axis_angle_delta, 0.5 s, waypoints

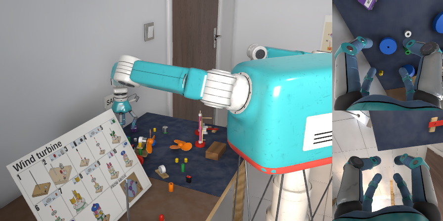R 419 -99 161, 0 1 -100, 98 -18 -1, 37, tips 0 -25 123, 25 0 123, 0 25 123, -25 0 123. L 563 456 66, 1 0 -100, -32 -95 0, 74, tips 0 44 123, 43 0 123, 0 -44 123, -44 0 123. Base. Camera -802 737 689, 88 -31 -37, -34 -94 -1

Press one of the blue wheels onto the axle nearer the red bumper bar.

right gripper: 3.7; thumb: 0.0 0.0 0.0; index: 0.0 0.0 0.0; middle: 0.0 0.0 0.0; ring: 0.0 0.0 0.0
left position: -0.1 0.1 -2.1; rotation: 0.04 0.07 1.00 0.5; gripper: 6.3; thumb: 0.0 -0.6 0.0; index: -0.6 0.0 0.0; middle: 0.0 0.6 0.0; ring: 0.6 0.0 0.0
base: 0.0 0.0 0.0
